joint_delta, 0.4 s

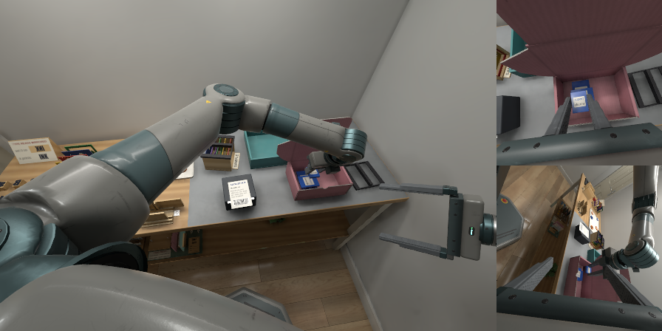R joints 12 63 -19 122 -73 57 -111, 474 -227 240, 17 84 -52, 60 33 73, 128. L joints 78 4 -100 85 -123 88 116, 650 -39 120, 34 19 -92, 49 -87 0, 39. Torso joints 815. Base. Head 21 51. Camera 126 24 734, 58 23 -78, 36 -93 0

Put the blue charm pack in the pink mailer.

L445489472422456437476497 B500500500 E499500
